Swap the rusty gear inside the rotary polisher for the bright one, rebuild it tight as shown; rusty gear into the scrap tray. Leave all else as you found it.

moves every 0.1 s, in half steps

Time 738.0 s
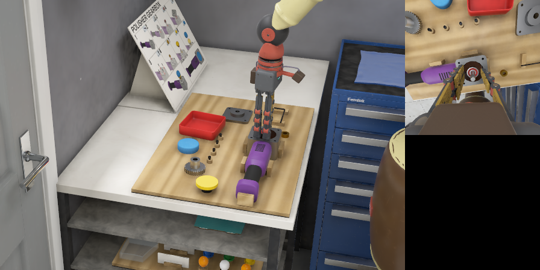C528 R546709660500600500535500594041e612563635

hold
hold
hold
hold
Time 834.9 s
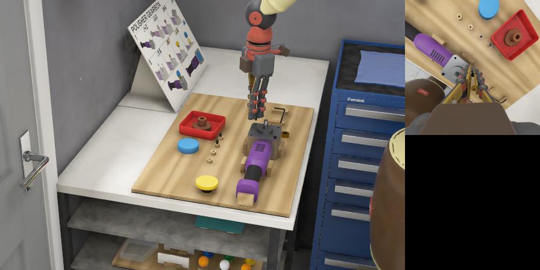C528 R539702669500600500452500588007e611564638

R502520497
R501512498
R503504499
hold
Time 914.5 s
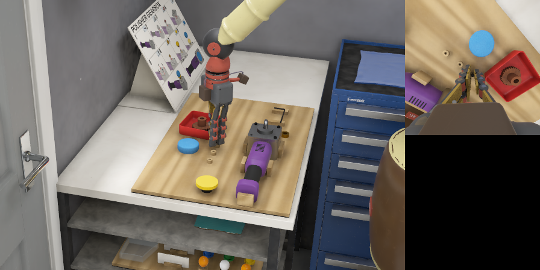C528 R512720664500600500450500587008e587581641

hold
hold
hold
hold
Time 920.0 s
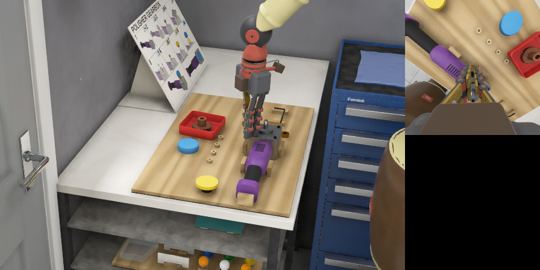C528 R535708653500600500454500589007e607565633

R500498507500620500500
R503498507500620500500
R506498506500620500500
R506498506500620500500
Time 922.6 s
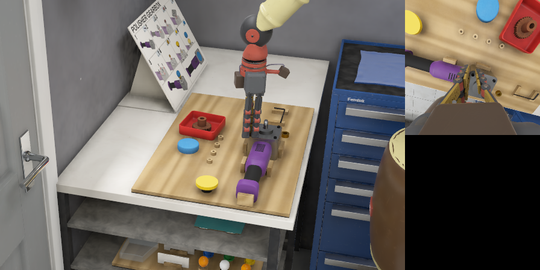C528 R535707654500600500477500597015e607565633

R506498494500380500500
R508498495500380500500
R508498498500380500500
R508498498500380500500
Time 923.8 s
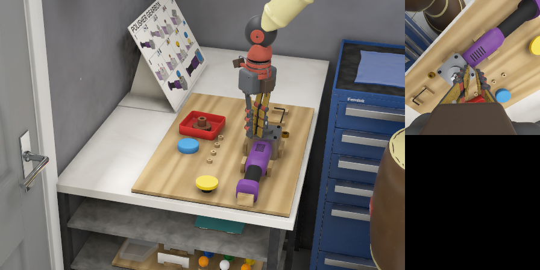C528 R538707653500600500422500437015e609564632

hold
R503498499498502499485
hold
hold
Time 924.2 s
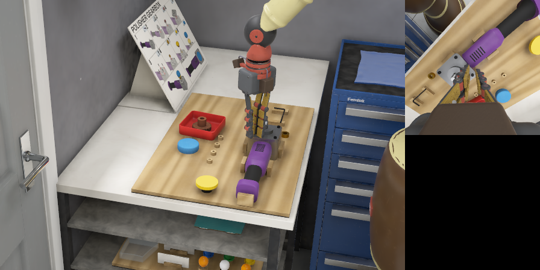C528 R538707653500600500421500438013e608564632

hold
hold
hold
hold
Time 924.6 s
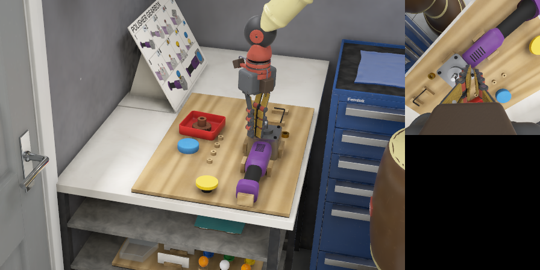C528 R538708653500600500421500438007e608564632

hold
R500496500502524501500
R498496499502568501500
R497496498499604502500
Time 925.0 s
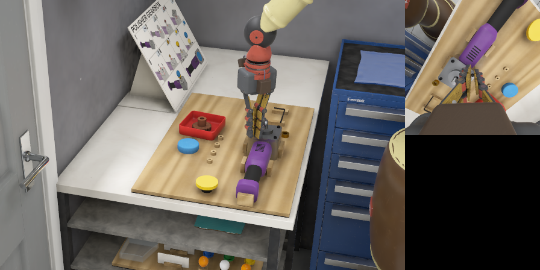C528 R537708653500600500407500464007e608564632

R496496500499618502500
R494496501499620502500
R496496502500620500500
R495496504500620500500
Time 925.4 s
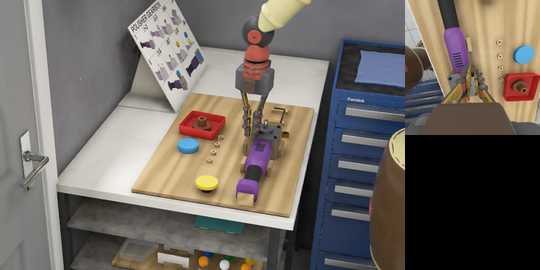C528 R536708653500600500411500546007e608565632

R497496505500620500500
R498496506500620500500
R500496507500620500500
R501496506500620500500
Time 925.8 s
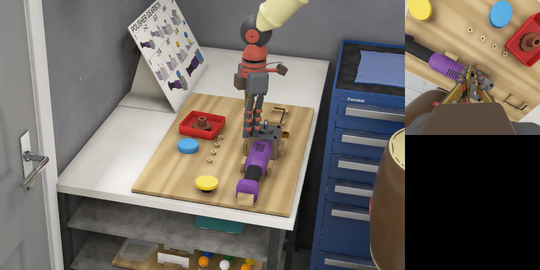C528 R535708654500600500475500597007e607565633

R503496507500620500500
R506496506500620500500
R506496506500620500500
R507496504500620500500
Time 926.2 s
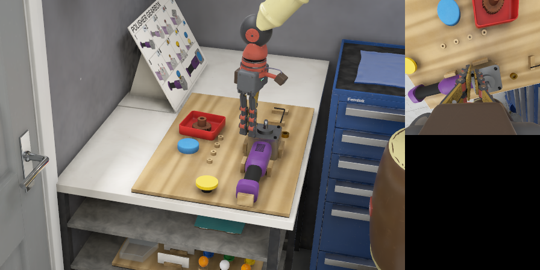C528 R535708655500600500555500583007e607565634

R508496503500620500500
R508496503500594500500
R506496499500550500500
hold
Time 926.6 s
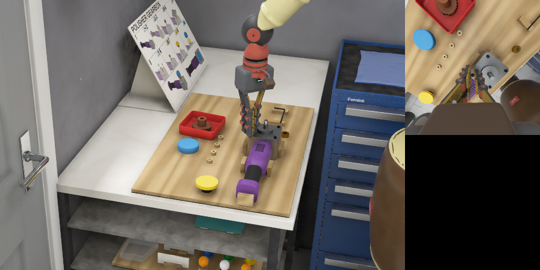C528 R536708656500600501590500544007e607565634

hold
hold
R502496497497498501510
R502496497497498501508
hold
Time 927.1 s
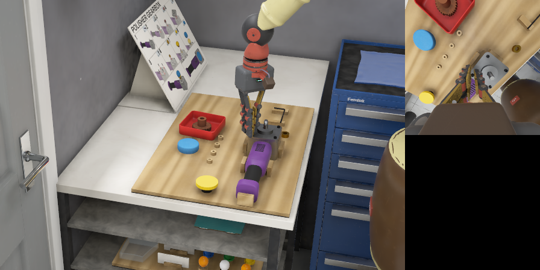C528 R536708656500600500590500544007e607565634

R502496497500500500500
hold
hold
hold
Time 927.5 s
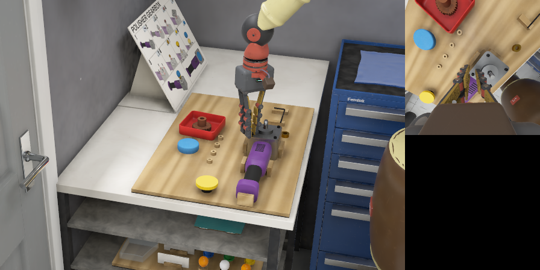C528 R536707655500600500590500543015e607565634

hold
R502498501500474500500
R500498500500430500500
R498498496500394500500
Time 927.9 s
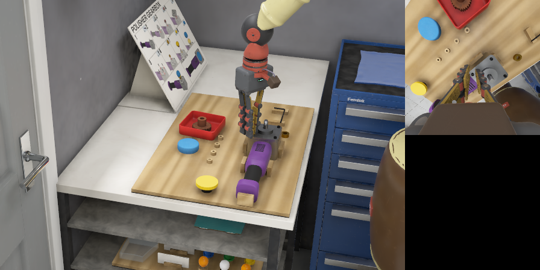C528 R536707655500600500573500569015e607565634

R496498495500382500500
R499498494500380500500
R502498494500380500500
R502498494500380500500
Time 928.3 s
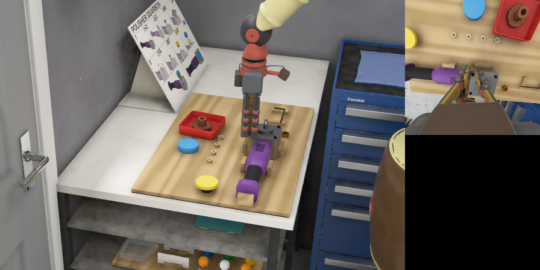C528 R535707654500600500498500600015e607565633

R504498493500380500500
R506498494499380502500
R508498495499380502500
R507498497500380500500
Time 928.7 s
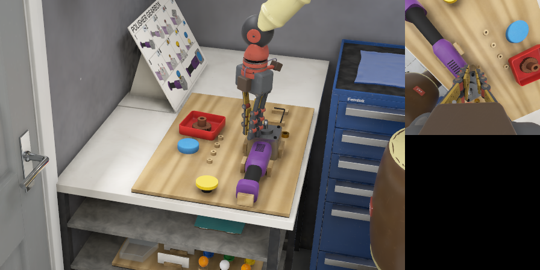C528 R536707653500600500424500565015e608565633

R508498498500380500500
R508498498500380500500
R510498499500380500500
R507498507502380501500
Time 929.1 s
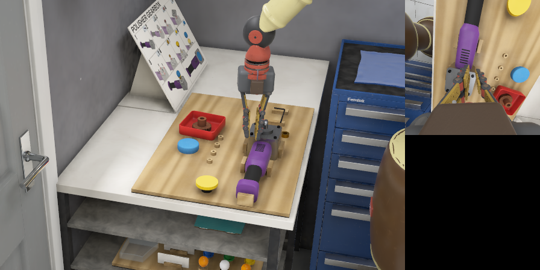C528 R537707652500600500401500487015e608565632

R509498508500380500500
R507498504499406502500
R504498500499450502500
hold
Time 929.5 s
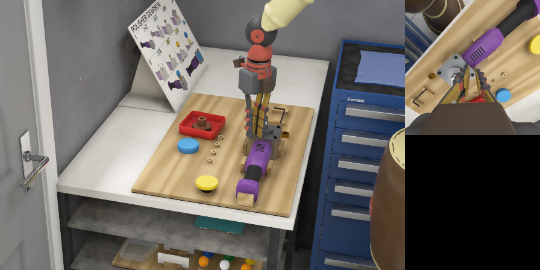C528 R538707653500600500422500438015e609564632

R502498501500498500500
hold
R502498501500500500485
hold
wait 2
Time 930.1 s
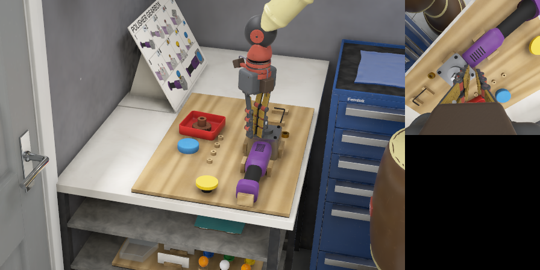C528 R538707653500600500422500438015e609565632

hold
hold
hold
hold
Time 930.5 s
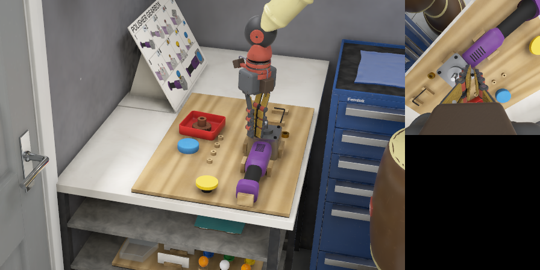C528 R538708653500600500422500438008e609565632

hold
hold
R501496498500508500500
R498496499500546500500
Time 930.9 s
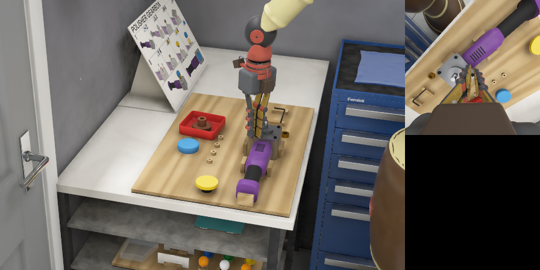C528 R538708653500600500421500439007e609565632

R497496498500590500500
R497496498500614500500
R496496500500618500500
R494496501499620502500
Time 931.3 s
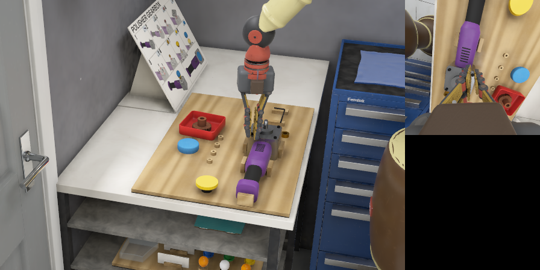C528 R536708653500600500400500505007e608565632

R496496502499620502500
R498496503500620500500
R497496505500620500500
R498496506500620500500
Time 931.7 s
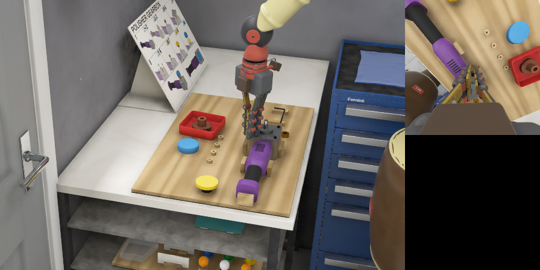C528 R535708653500600500437500578007e607565633

R500496507500620500500
R501496506500620500500
R503496507500620500500
R506496506500620500500
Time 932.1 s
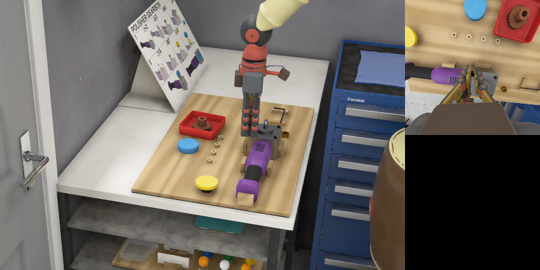C528 R535708655500600500516500599007e607566633

R506496506500620500500
R507496504500620500500
R508496503500612500500
R506496502500574500500
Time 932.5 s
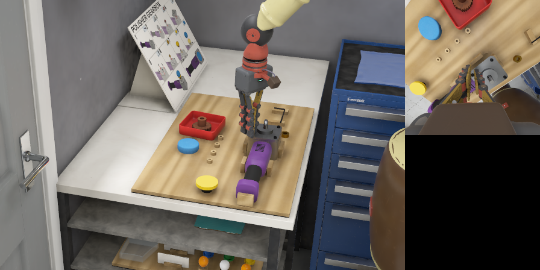C528 R536708656500600500583500555007e607565634

hold
Re491496504
hold
hold
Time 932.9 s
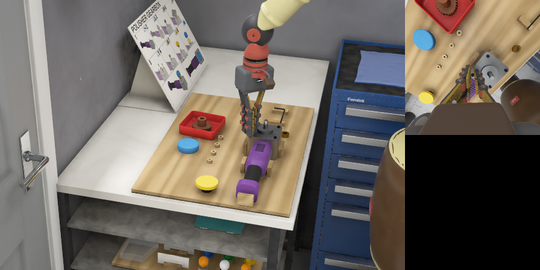C528 R536708656500600500590500544007e607565634

hold
R503496499499500502510
R503496499499500502508
hold
hold
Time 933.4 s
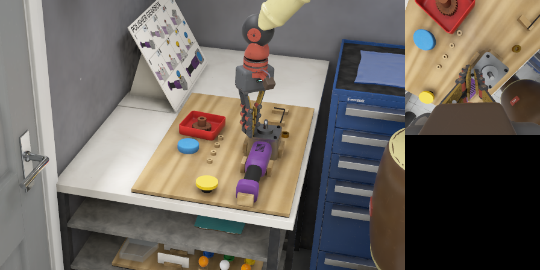C528 R536708656500600500590500544008e607565634

hold
hold
R501498498498476499500
R499498497500430500500
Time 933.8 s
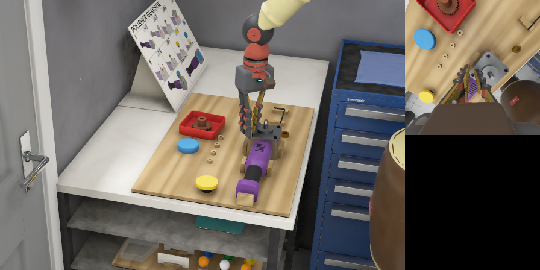C528 R536707656500600500587500549015e607565634

R498498496500396500500
R499498494500382500500
R499498494500380500500
R500498496500380500500
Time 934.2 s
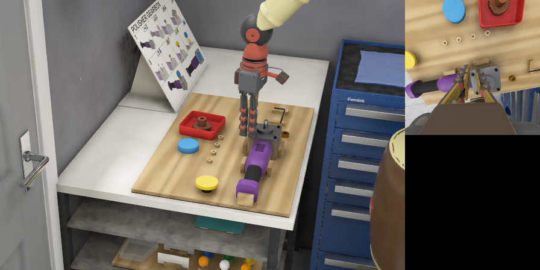C528 R535707655500600500529500596015e607565633

R502498494500380500500
R503498495500380500500
R504498493500380500500
R506498494500380500500
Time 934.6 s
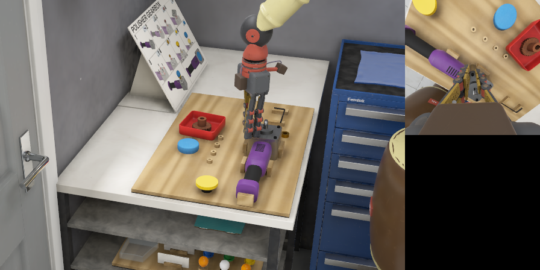C528 R535707654500600500448500585015e607565633

R508498495500380500500
R509498496499380502500
R510498499499380502500
R509498501500380500500
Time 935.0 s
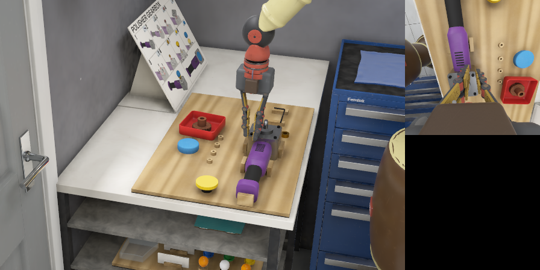C528 R537707652500600499402500518015e608565632

R507498507502380501500
R504498517501380503500
R506498509499404502500
R504498500500448500500
